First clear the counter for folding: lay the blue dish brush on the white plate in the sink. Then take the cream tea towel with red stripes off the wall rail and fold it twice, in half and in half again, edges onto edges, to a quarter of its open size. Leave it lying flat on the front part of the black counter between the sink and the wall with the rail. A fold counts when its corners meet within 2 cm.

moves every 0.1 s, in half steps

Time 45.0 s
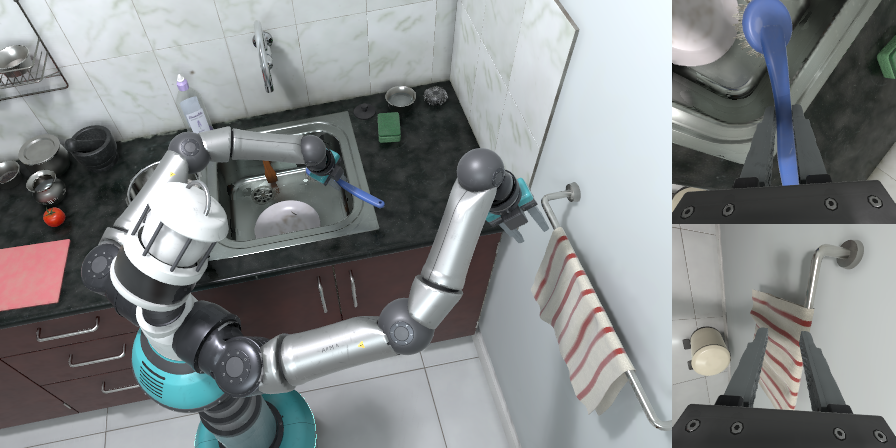C555 R571715394552585510583447516036e511710345 L475793490519592533550462578017e403718455

L384488518486436504500
L382492519489440503500
L384496518489444503500
L395508515491452504500
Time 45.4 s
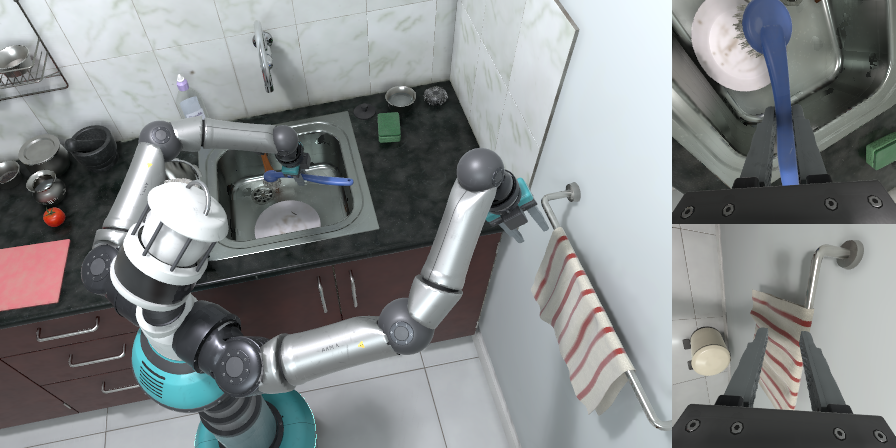C555 R571715394552585510583447516036e511710345 L449791494503595530512470595017e388712459

L415524513493462504500e447520518
L443548510495474503500e466538517
L469568507498486501500e488538511
L487582502
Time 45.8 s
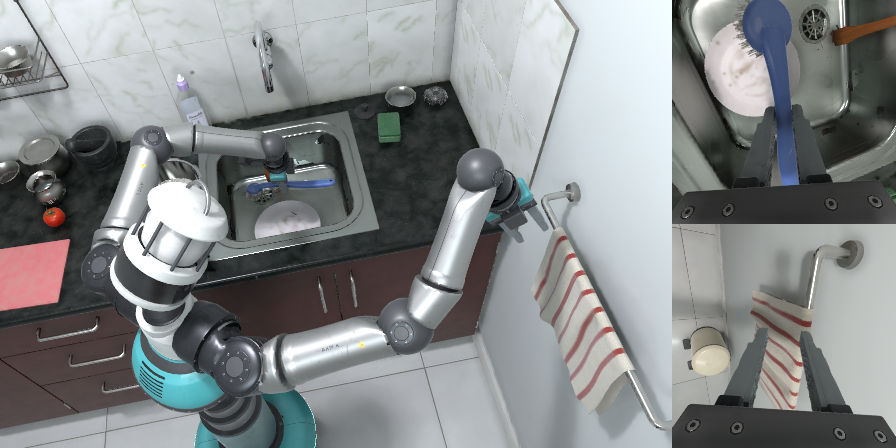C555 R571715394552585510583447516036e511710345 L438803496496596527496473596017e380719462

L498590499500498500500
L500596500e515564506
L501594502e513570504
L502588501e517558499
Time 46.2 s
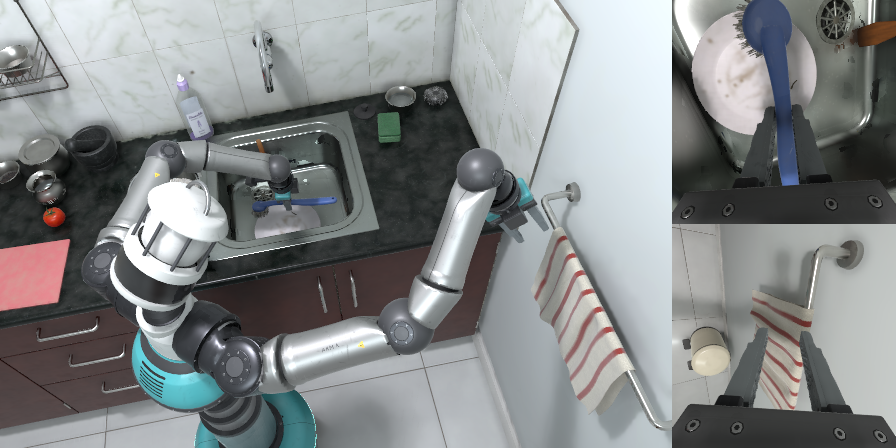C555 R571715394552585510583447516036e511710345 L438824496496596526495474596017e383732463

L501582498e522552496
L500568500e516542494
L500556500e514536494
L500546500e514530494
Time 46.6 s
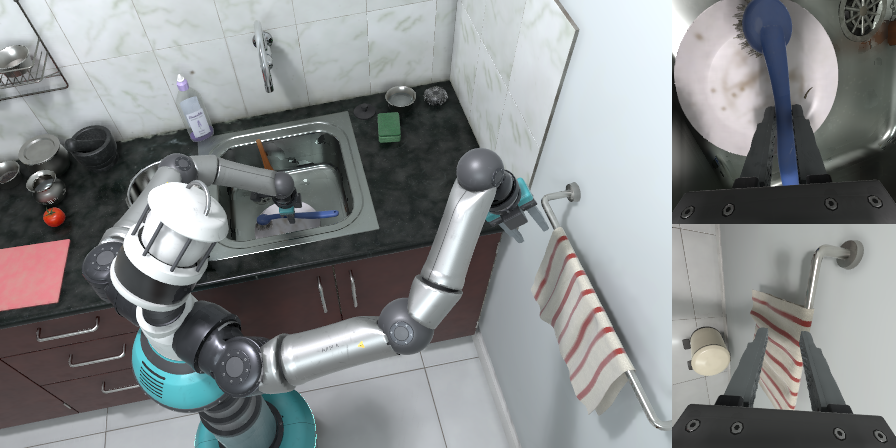C555 R571715394552585510583447516036e511710345 L438839496496596527496473596017e387742462

L502534501500500500500
L500522500
L500512500
L500506500
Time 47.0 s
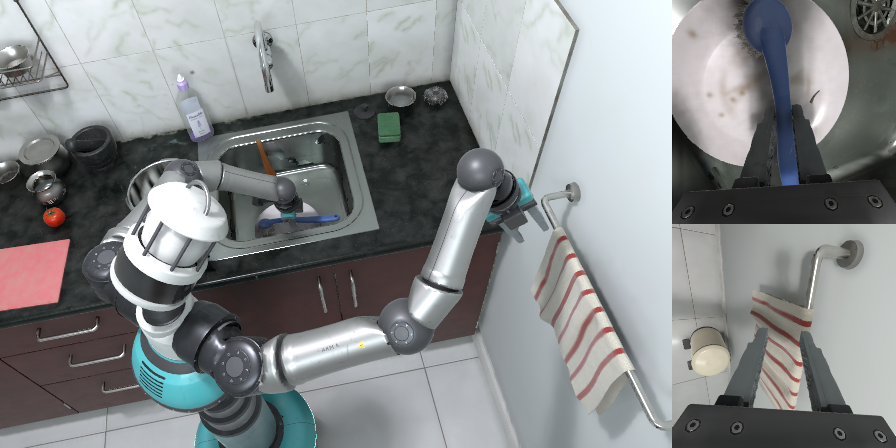C555 R571715394552585510583447516036e511710345 L438843496496596527496473596017e389746461

hold
hold
L500498500500500500517
hold
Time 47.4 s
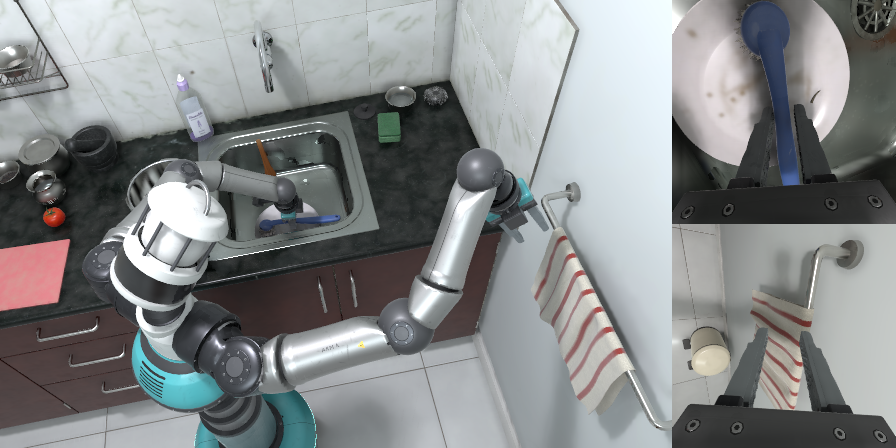C555 R571715394552585510583447516036e511710345 L438843496496596527496473596027e389746461

L500500500
hold
hold
hold
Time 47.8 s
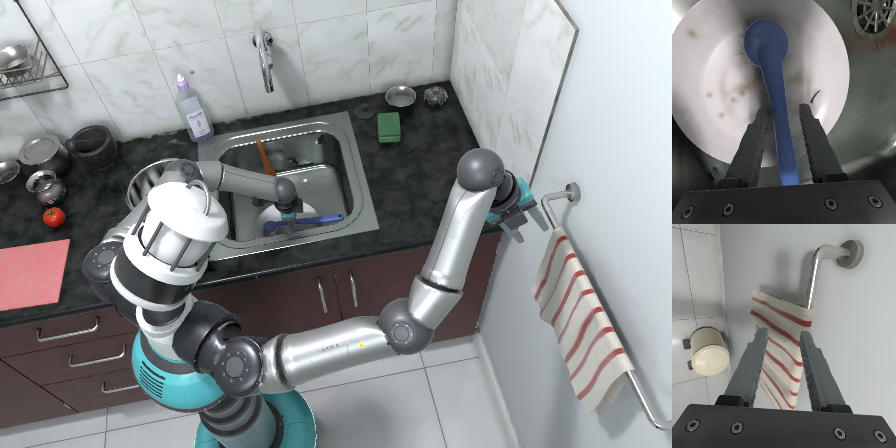C555 R571715394552585510583447516036e511710345 L438843496496596527496473596034e389746461

L500492500
L500480500
L500462500
L500446500
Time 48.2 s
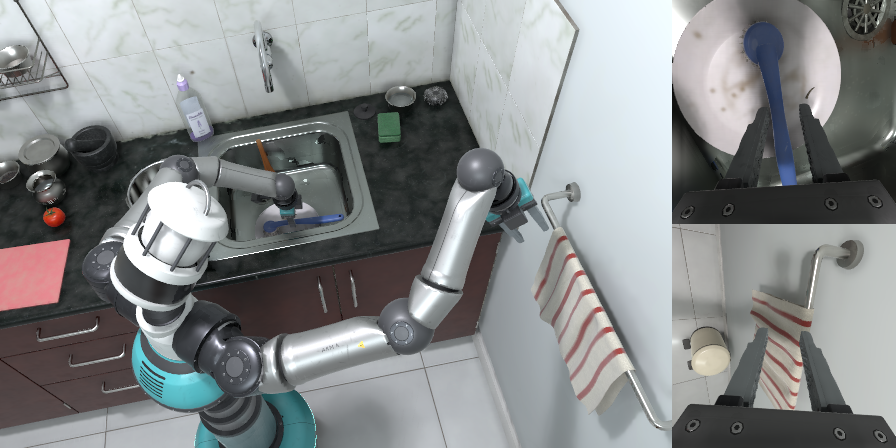C555 R571715394552585510583447516036e511710345 L438837496496596527496473596034e388743462

L500426500
Re500498500 L501410498e479440506
L501396496e476432503
L502388492e479434500
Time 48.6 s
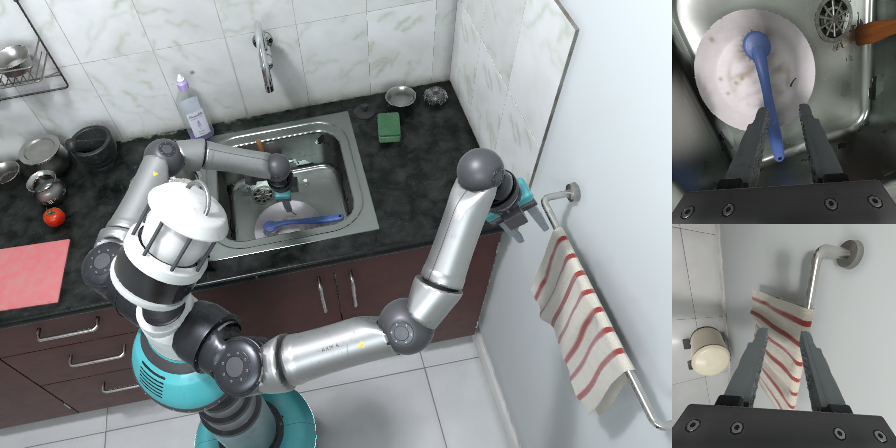C555 R571715394552585510583447516036e511710345 L438816495496596527495473596034e383730464

L508386486e485436495
L515386477
L519394472
L519410472
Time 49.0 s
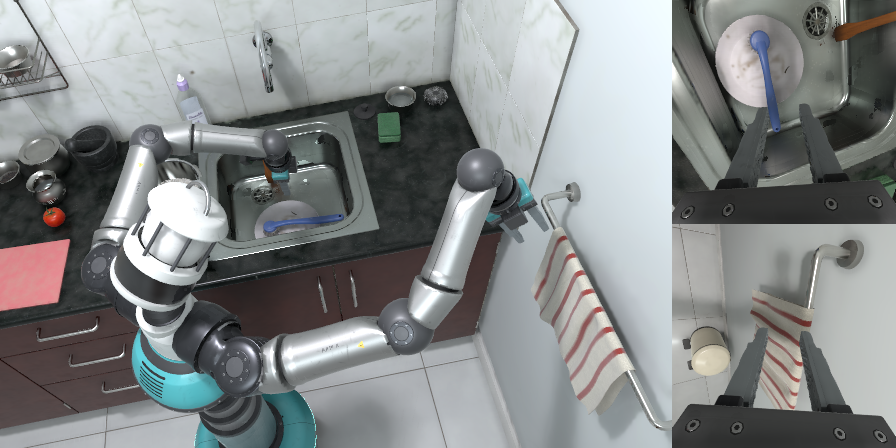C555 R571715394552585510583447516036e511710345 L442792490496596527495473596034e380717462

L515434477
L510458486
L504482493
L501494498
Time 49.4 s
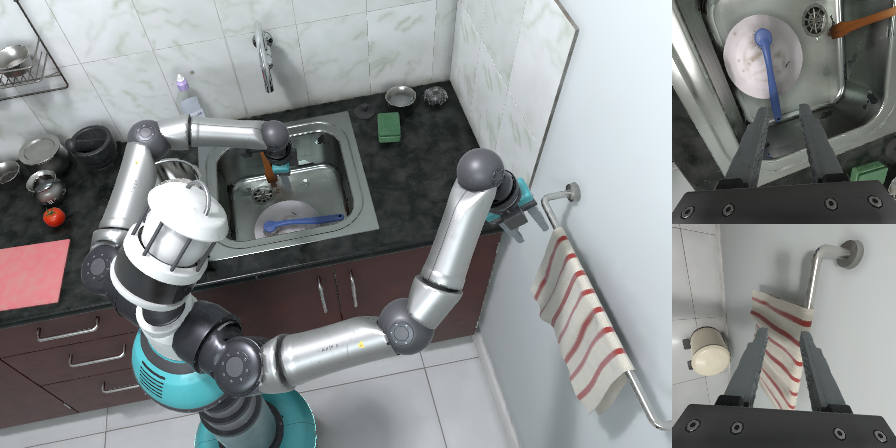C555 R571715394552585510583447516036e511710345 L444784487496596527495473596034e381713461

L500500500
hold
hold
hold
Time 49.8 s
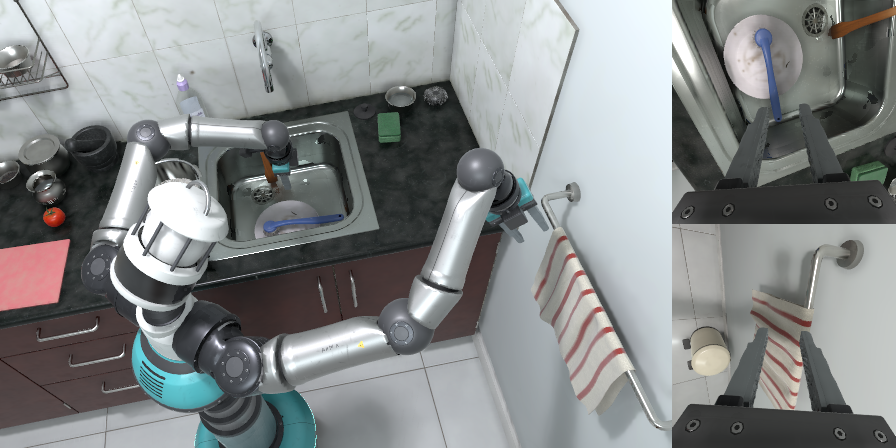C555 R571715394552585510583447516036e511710345 L444784487496596526495473596034e381713461

hold
L504500501502502499500
L509500505505502497500
L514500508507502496500
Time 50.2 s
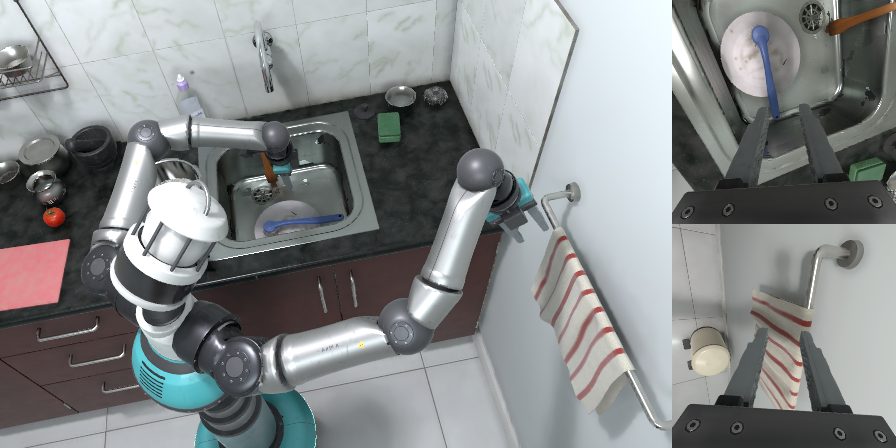C555 R571715394552585510583447516036e511710345 L445784488498596529496471596034e381713461

L520500510510504493500
L528500512513508491500
L533498514517510491500
L543496510519510487500
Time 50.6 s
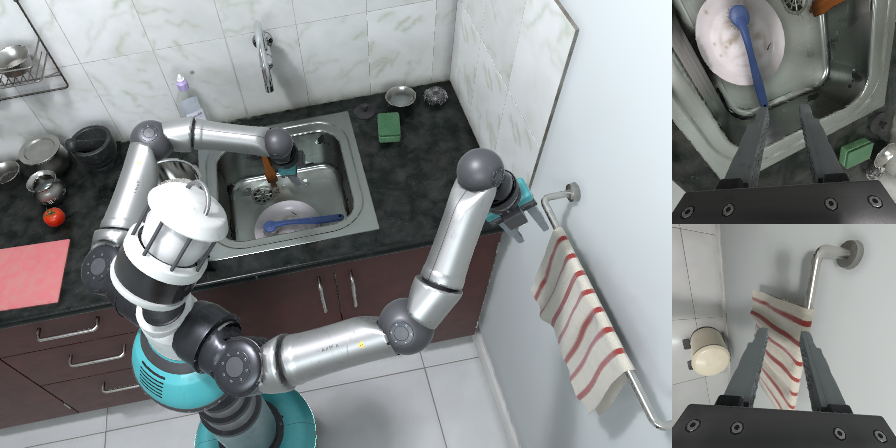C555 R571715394552585510583447516036e511710345 L452784491506592539499461592034e382713460

L550492508520514483500
L558488507522516481500
L567486499523520480500
L576482491522524475500
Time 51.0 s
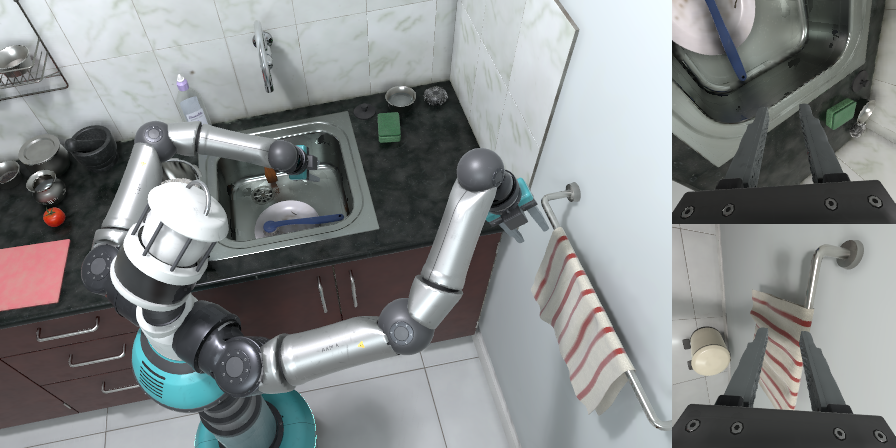C555 R571715394552585510583447516036e511710345 L465782491525582551505446584034e385714460

L581478480522528473500
L586472469521532471500e513502498
L592464458519536470500e511500497
L591454447520540468500e513504498
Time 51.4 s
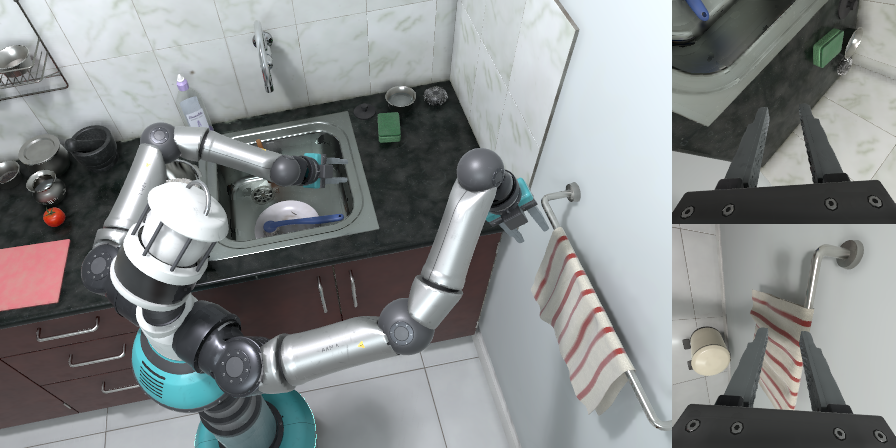C555 R571715394552585510583447516036e511710345 L485775484555565552511432573034e388714460

L588446440520542466500e509504498
L586434436522544467500e506504500
L579422429524546467500e504502499
L570414425526548468500e502504501
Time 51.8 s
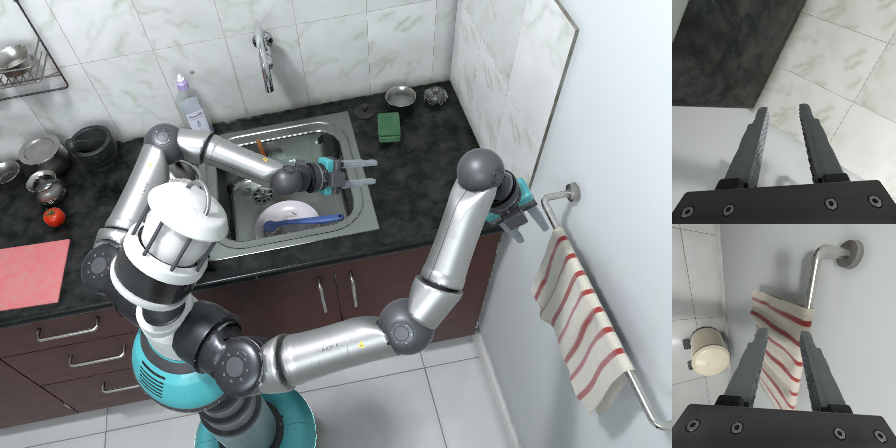C555 R571715394552585510583447516036e511710345 L503760468584540537515418555034e390715459

L557414419527550471500e499506502
L545418411531550474500e499504502
L533426403532552476500e502504501
L522438398533552480500e502504501
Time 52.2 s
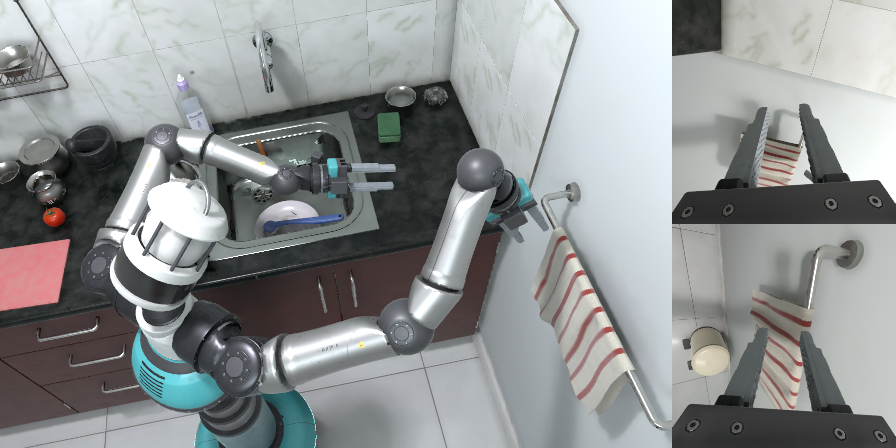C555 R571715394552585510583447516036e511710345 L512743448598517507515405529034e390715459

L510450396536550484500e502506501
L499464398539548487500e502506501
L491480404542546492500e502504501
L484494414545544495500e502504501
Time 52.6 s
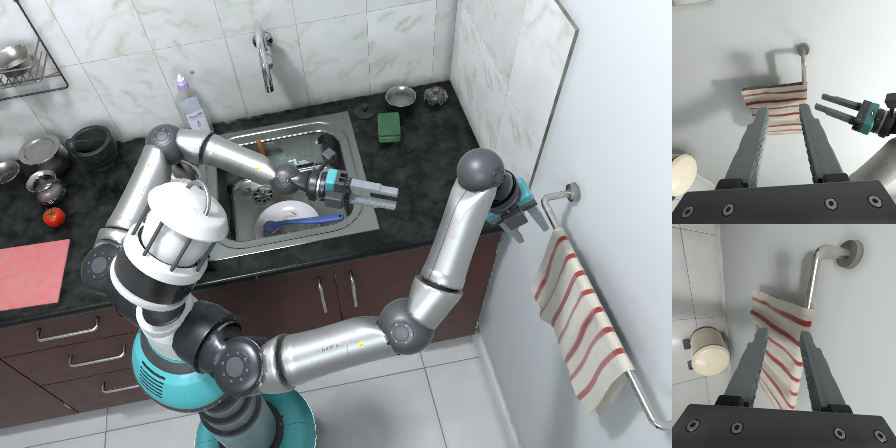C555 R571715394552585510583447516036e511710345 L512736426596512475511401494034e390715459

L480508425547540497500e502504501
L478520439546534501500
L477526451548530501500
L479532467551526503500e502506501
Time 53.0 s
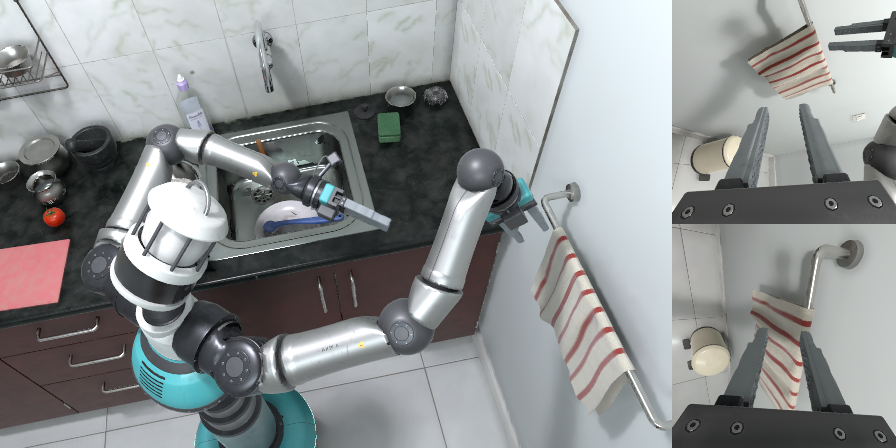C555 R571715394552585510583447516036e511710345 L507741414587526458506410457034e391715459

L482534484551520505500e502506501
L487536500549514504500e502504501
L490534514549510502500e502502501
L495528524549504502500e502502501
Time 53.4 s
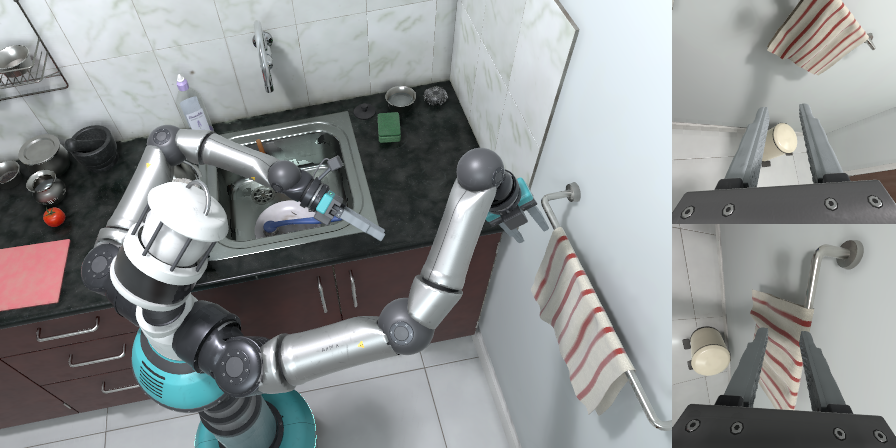C555 R571715394552585510583447516036e511710345 L504748415582544463502433426034e391716459

L499522533545500503500e500500500
L501516540544498500500e502500499
L504508545542494498500e500500500
L505500547538492497500e500500500
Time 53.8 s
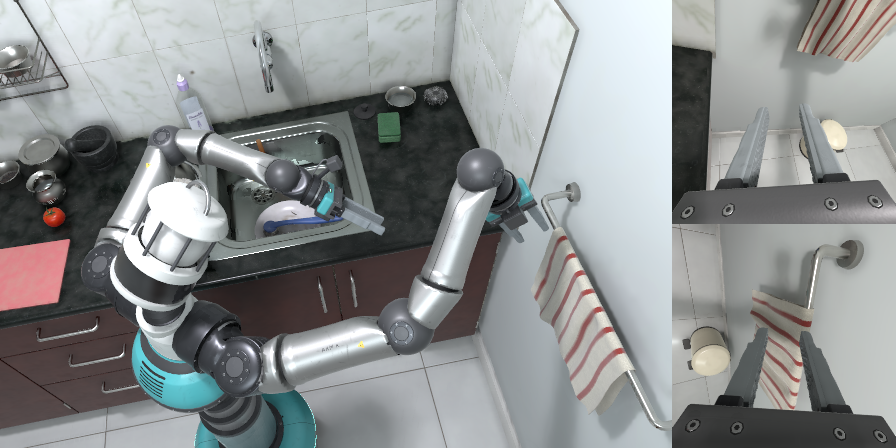C555 R571715394552585510583447516036e511710345 L504751424583553481504460408034e391716459

L507494548536490498500e502498499
L507490548532490497500e502500499
L506486543529490494500e500500500
L504484543526490495500e502504501
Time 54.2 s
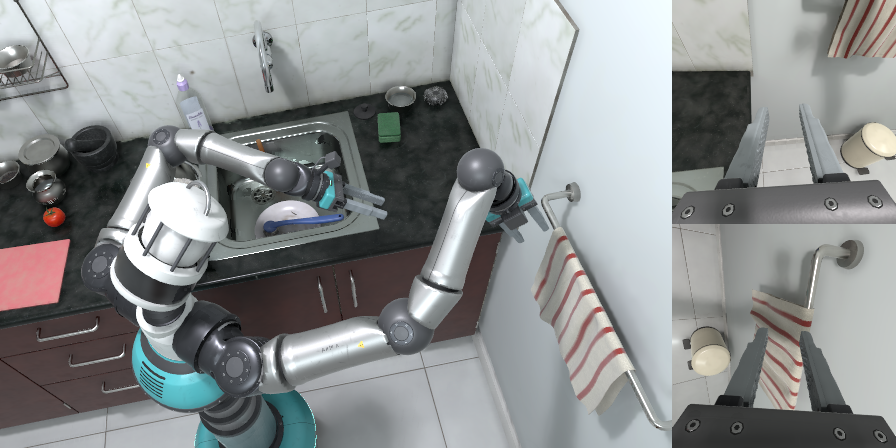C555 R571715394552585510583447516036e511710345 L505749434585553500510484402034e392716459

L506482537523490494500
L505484533518490495500
L503484526516492496500
L502486521512494495500
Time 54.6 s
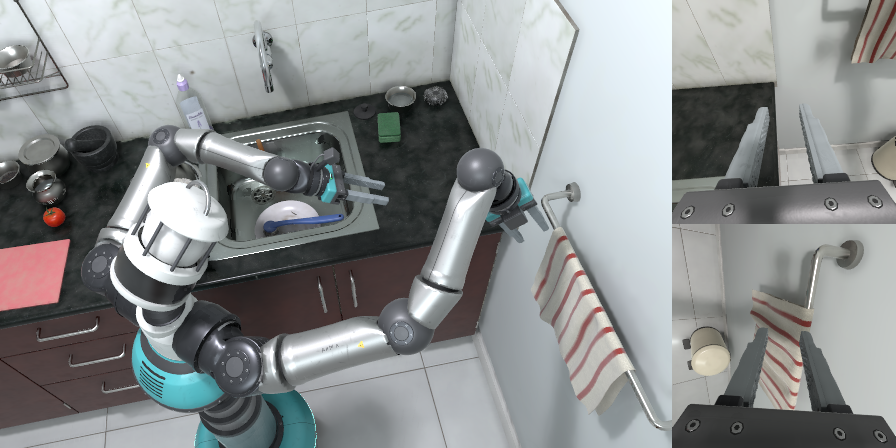C555 R571715394552585510583447516036e511710345 L506745441586549513516497401034e392716459

L502490515509496496500
L499492510505496497500
L501496504502498499500
hold
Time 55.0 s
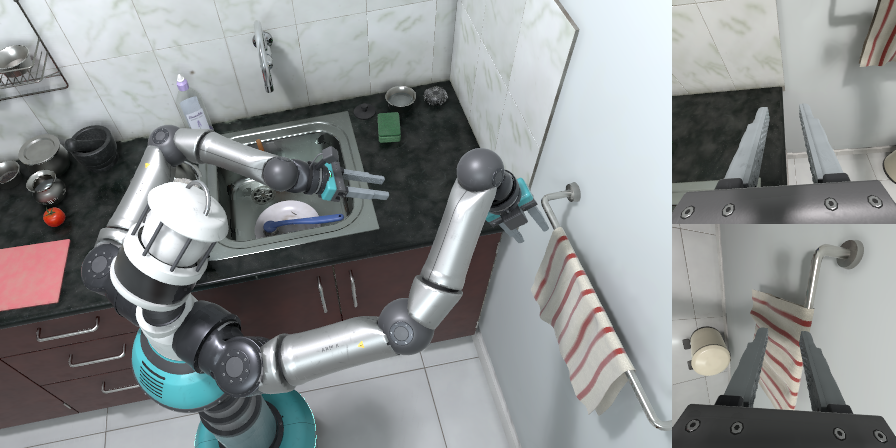C555 R571715394552585510583447516036e511710345 L507744443587547516518500402034e392716459

L500500500
hold
hold
R510504501
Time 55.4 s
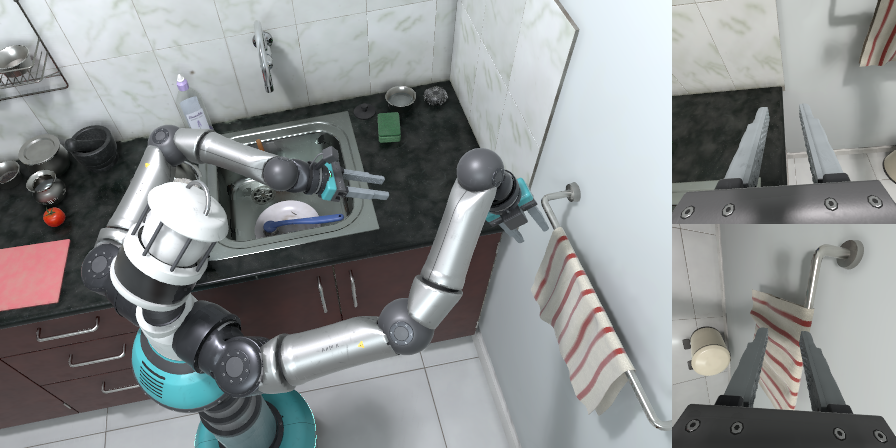C555 R571715394552585510583447516036e511710345 L506744443587547516518500402034e392716459

R522508502501500498500
R538514505
R550520506501502498500
R553524505
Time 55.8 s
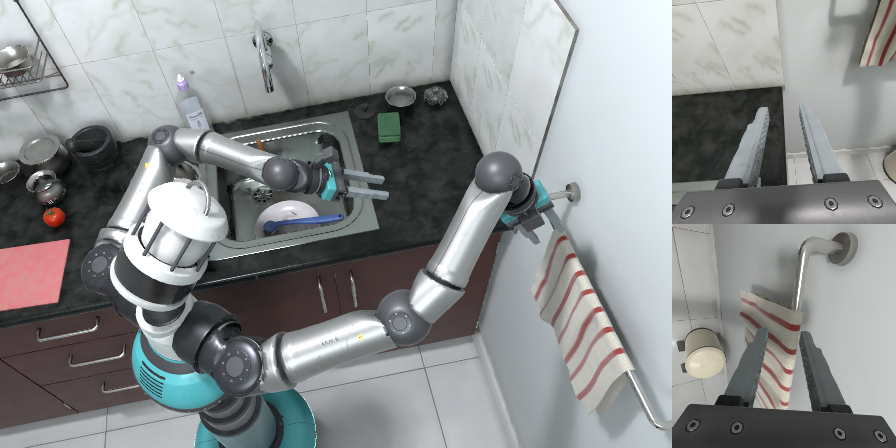C555 R580719395553584510583446515036e511709349 L506744443587547516518500402034e392716459

R546524505501500498500
R536526504
R528530504501500498500
R520526504
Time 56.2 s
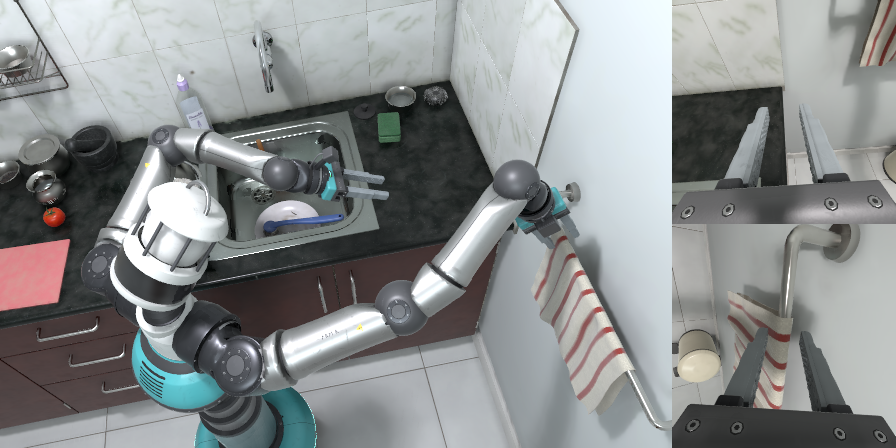C555 R588725396553584510583446515036e510710354 L507744443587547516518500402034e392716459

R514514502
R516500503
R520490504
R513490504
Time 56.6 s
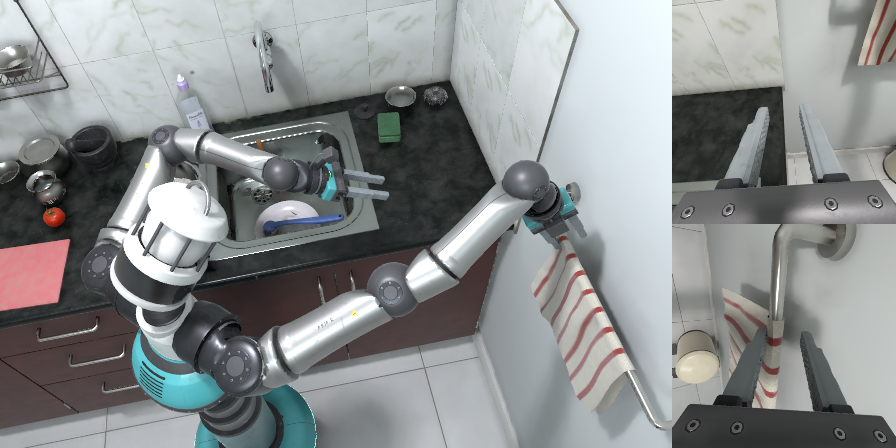C555 R591725396552585510583447515038e507707361 L506744443587547516518500402034e392716459

hold
R510496503501500496500
R512500503
R514504502
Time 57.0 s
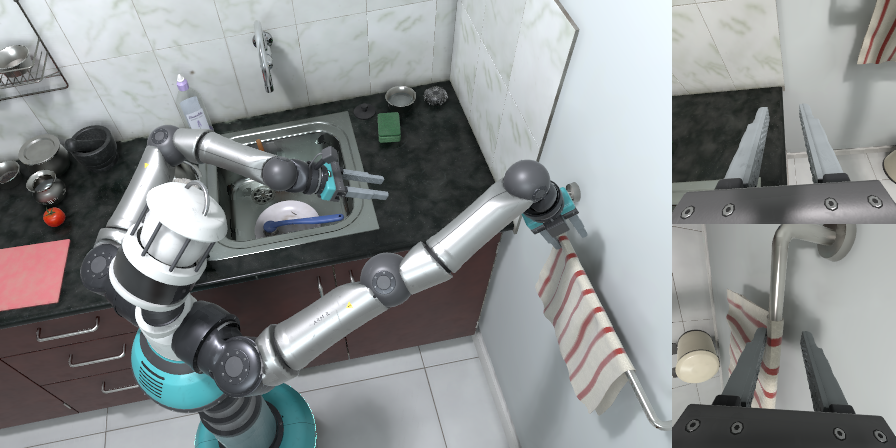C555 R591726397552585510583447516038e505705364 L506743443587547516518500402034e392716459

R514506502
R514504502
hold
hold
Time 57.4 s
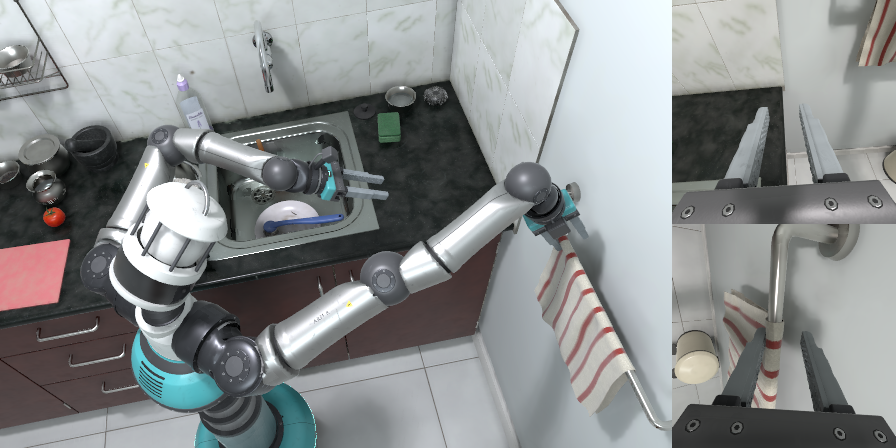C555 R592727397553585510583447515039e505705365 L506743443587547516518500402034e392716459

hold
hold
hold
hold
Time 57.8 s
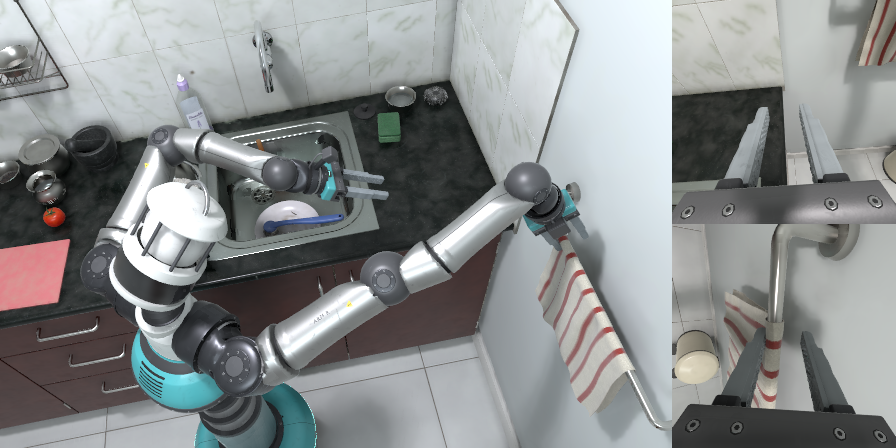C555 R592727397553584510583447515039e505705365 L506743443587547516518500402034e392716459

hold
R503502503501500496462e526522462
R494506500e539540432
R488510497e532536441
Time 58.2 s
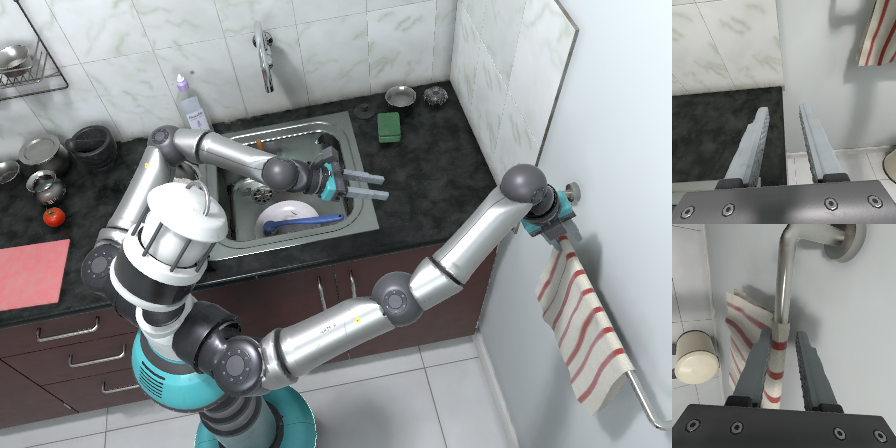C555 R590728397553584510583446516022e509710358 L506744443587547516518500402034e392716459

R494506498
hold
hold
hold
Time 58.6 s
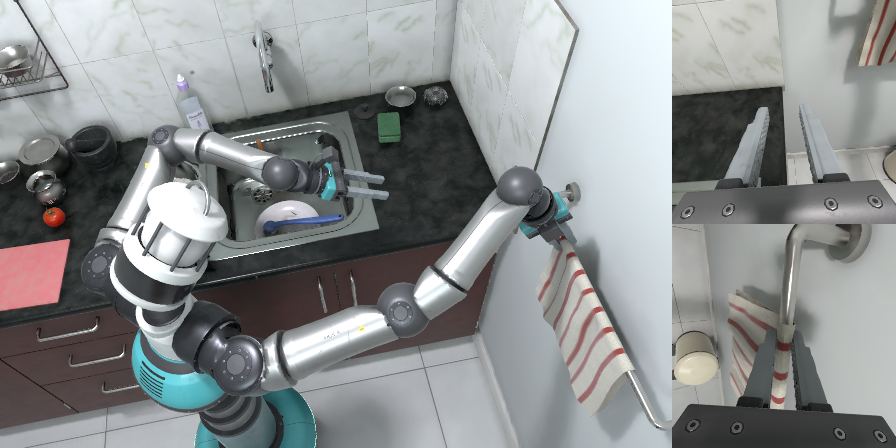C555 R590729397554584510582445515016e511712354 L506744443587547516518500402034e392716459

R502500499500500500500
hold
hold
R501496498
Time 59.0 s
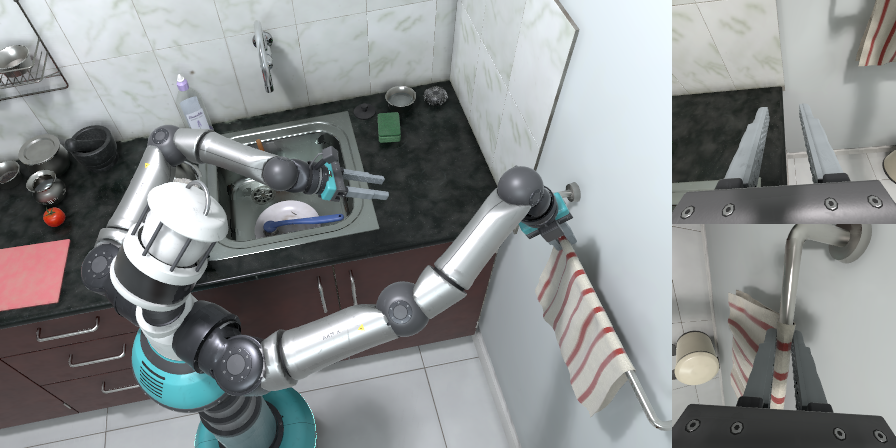C555 R590729397553584510583446515016e511712354 L506744443587547516518500402034e392716459

R499494498
R494488498
R488480497
R485472495
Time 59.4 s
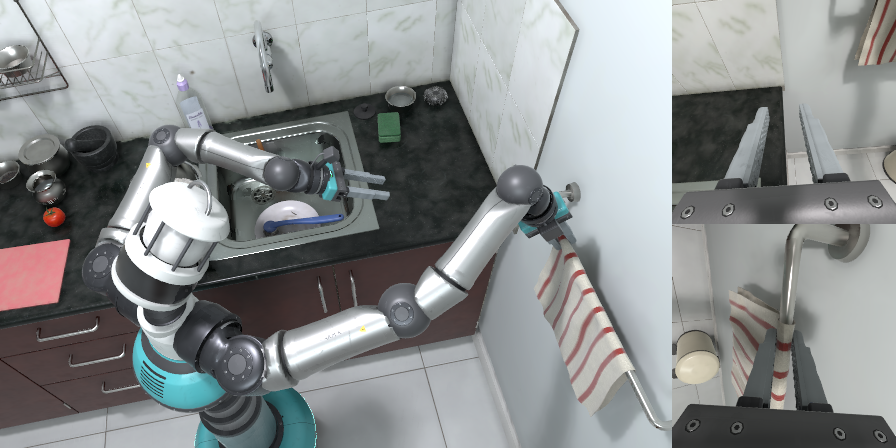C555 R589727396553584510583446515016e511712353 L507744443587547516518500402034e392716459

R482468497
R480468498
R480464498 L498500499
R482462499502500494500
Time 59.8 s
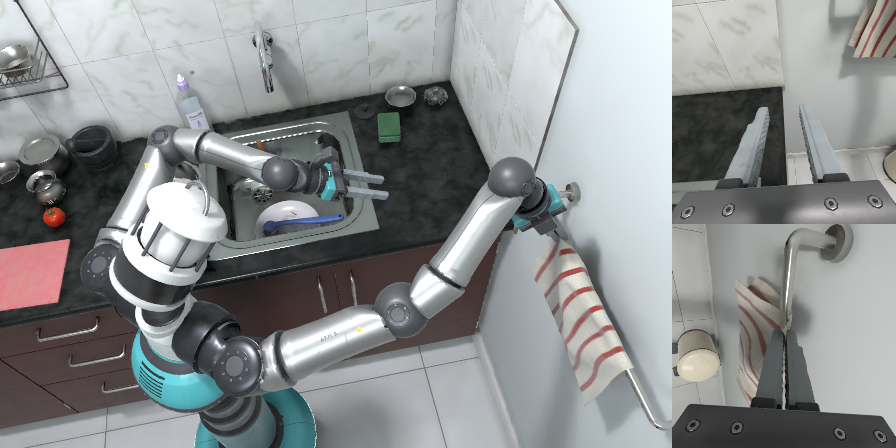C555 R585720395554583511582445515002e510710353 L506744443587547516518500402034e392716459

R486462498500500492500
R482450497501500490500
R476438495503500488500
R474436497503500488500
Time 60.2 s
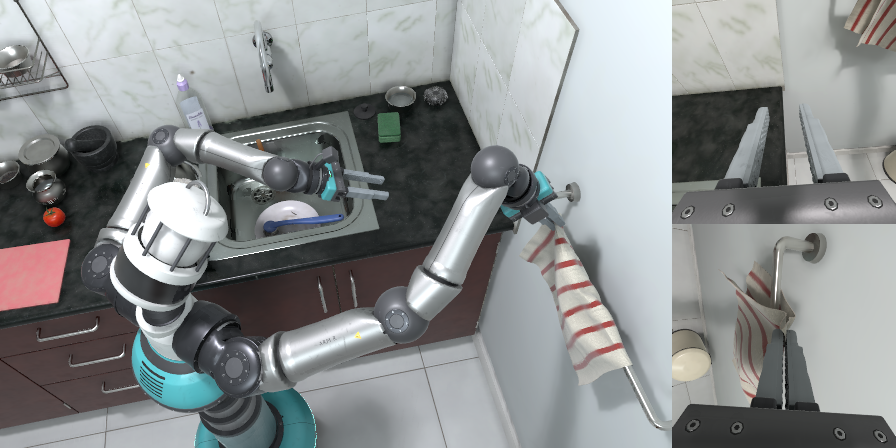C555 R580709394561578512577438514002e510707349 L506744443587547516518500402034e392716459

R468438495501500488500
R462438495501500490500
R458442494503500490500
R454450499505500491500
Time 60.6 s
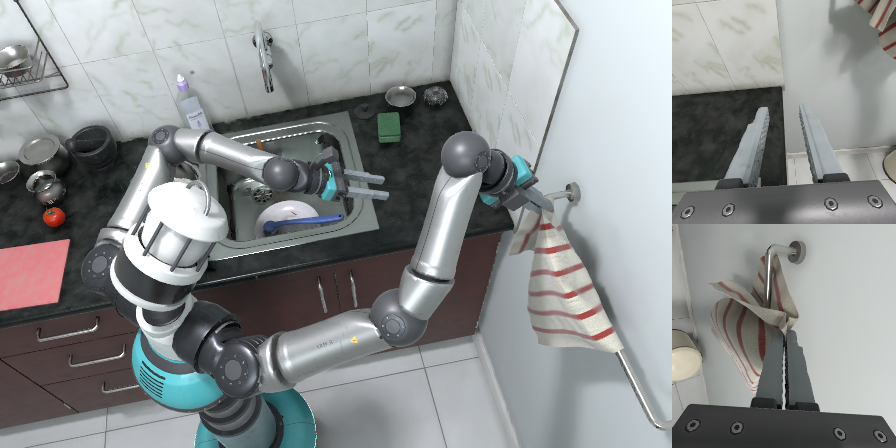C555 R572695393568572514571431513002e509703346 L507744443587547516518500402034e392716459

R453460503510500493500
R446474513518496495500
R439488522526496497500
R435500529530496498500e509522461
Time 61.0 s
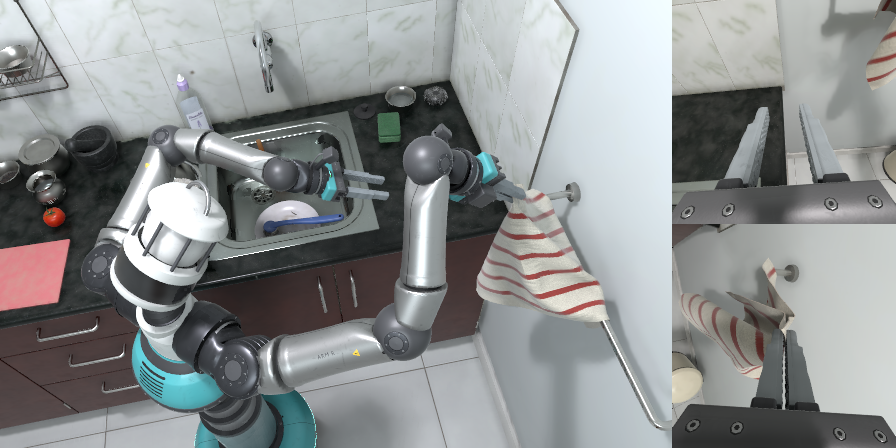C555 R559691397570566526568427503002e510705341 L507744443587547516518500402034e392716459

R434506535534494498500e508522459
R435506537536494498500
R441508539535496500500
R450508548537500501500
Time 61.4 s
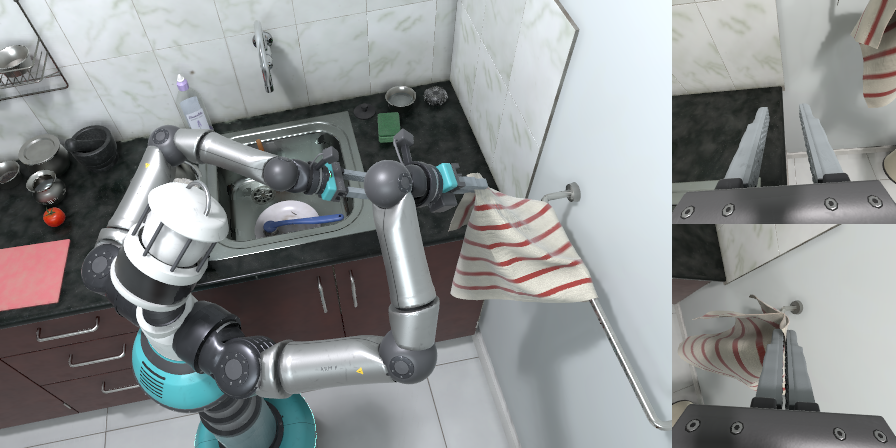C555 R545692405570555545567427485002e511710334 L507744443587547516518500402034e392716459

R461510555540504499500
R469512564542508500500
R476514568543510502500
R479514571545512503500
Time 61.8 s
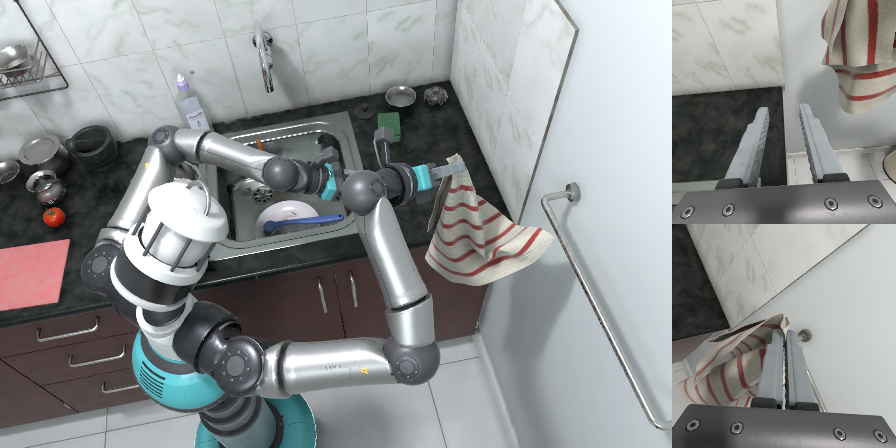C555 R538695419572539557566437459002e513715335 L507744443587547516518500402034e392716459

R480512569546512501500
R480512569546512501500
R480512567544512500500
R481512563539510501500
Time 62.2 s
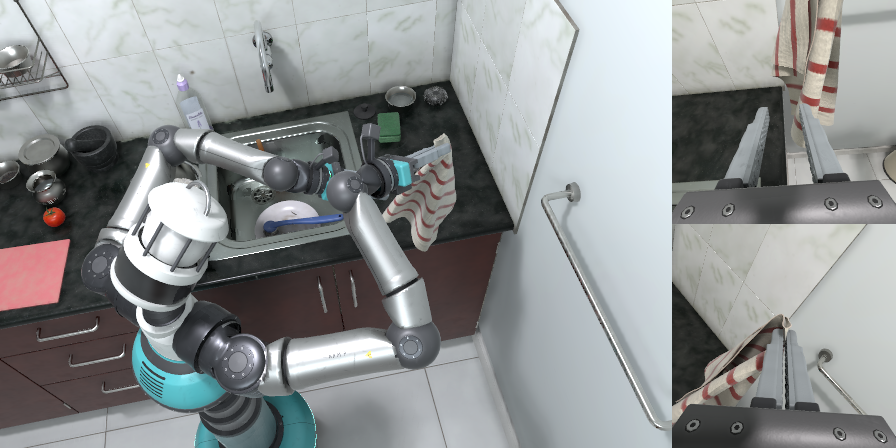C555 R533698434577520561563456436002e514719343 L507744443587547516518500402034e392716459

R482512555535508500500
R487508538527508500500
R493498525518506501500
R499464512
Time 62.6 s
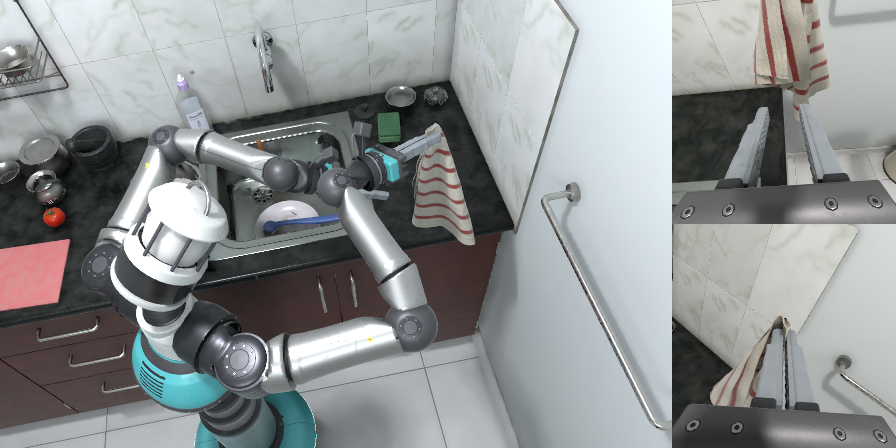C555 R531698442579510561560469427002e514722351 L507744443587547516518500402034e392716459

R499450502
R499526498e503506490
R501598498e512542474
R504522499e502508492
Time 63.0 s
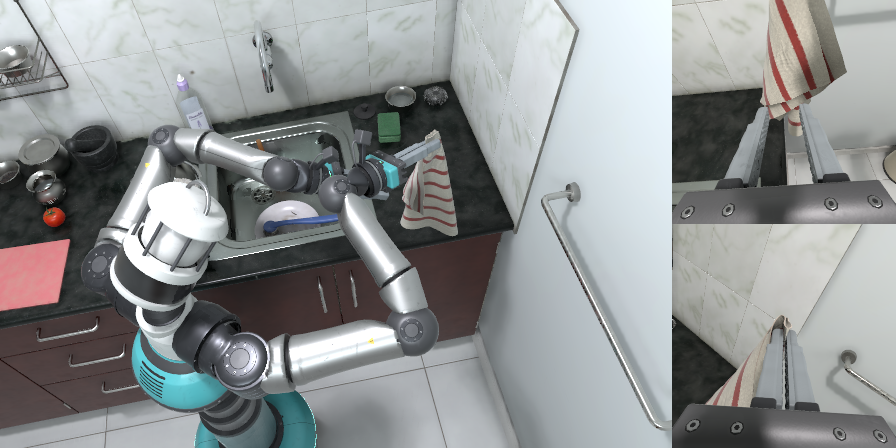C555 R531705442579510561560469427003e514724350 L507744443587547516518500402034e392716459

R500418500
R494480500
R498590499
R506560500
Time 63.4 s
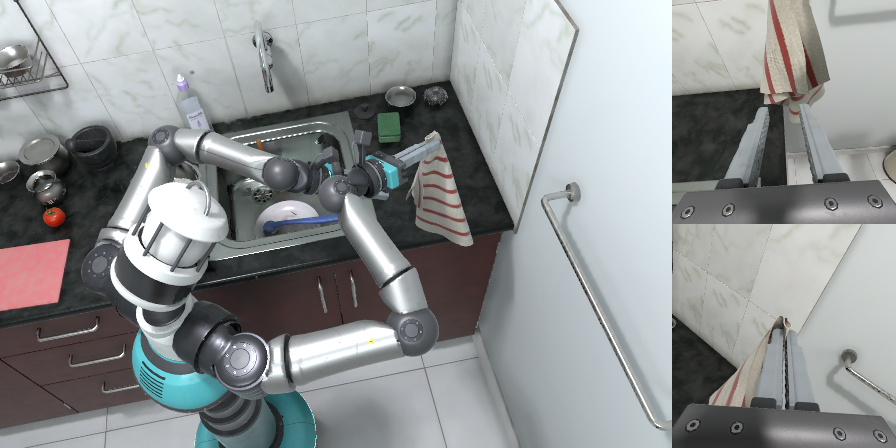C555 R531707442579510561560469427003e514724350 L507744443587547516518500402034e392716459

R500470500
R494452500494498500500
R500486500486494498500
R504500501478490496500
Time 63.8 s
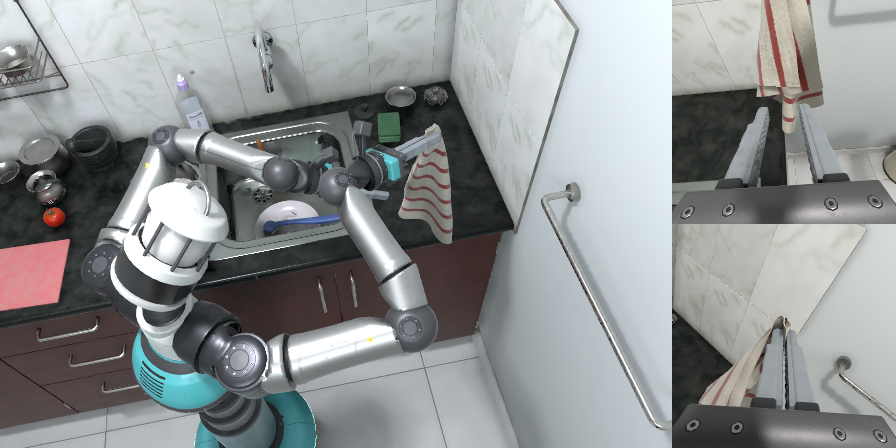C555 R531700442577513562562463431002e514722351 L507744443587547516518500402034e392716459

R499500502468486495500
R497500503460484494500
R499500502456482495500
R499500502454482495500
